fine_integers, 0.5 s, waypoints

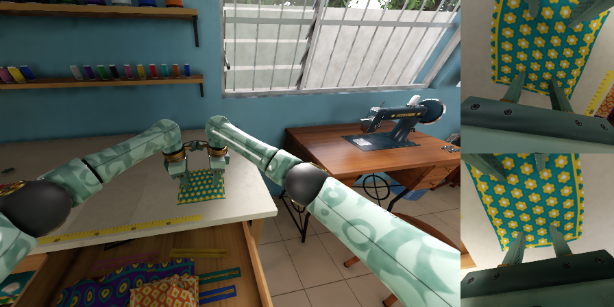R 656 -31 166, 0 12 -99, 100 1 1, 44. L 654 74 166, 0 -13 -99, -100 -2 0, 44. Base. Head -10 35. Camera 219 -15 587, 81 -14 -57, -17 -98 0
65611,-3054,16594,-21524,-21749,-1317,4430,65447,7383,16569,21775,-21371,1399,4429,0,0,0,-1741,6116

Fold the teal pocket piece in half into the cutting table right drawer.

65677,-3019,15576,-21530,-21748,-1332,4430,65473,7175,15479,21766,-21386,1382,4429,1,4,-1,-1760,6116
